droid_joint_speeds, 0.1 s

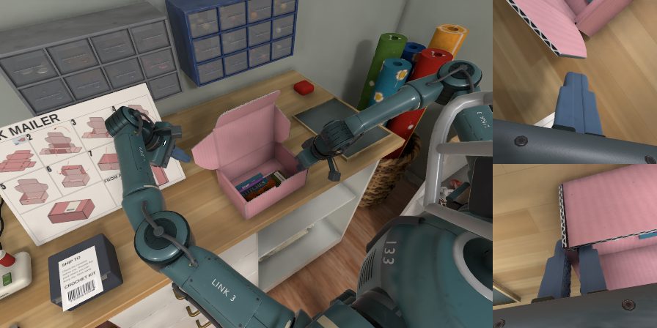R joints 111 35 -115 116 -106 67 -95, 478 -119 76, 43 1 -90, 0 100 0, 10. L joints 97 24 -87 34 -60 92 -132, 637 197 166, 1 -52 -85, -58 70 -43, 0. Torso joints 427. Base. Camera 90 328 706, 58 -36 -73, -55 -83 -4

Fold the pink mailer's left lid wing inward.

[0.00, 0.00, 0.00, -0.01, 0.00, 0.00, -0.01, 1.00, -0.04, -0.48, 0.02, -0.56, -0.01, 0.05, -0.11, 1.00, 0.000, 0.000, 0.000, 0.00]
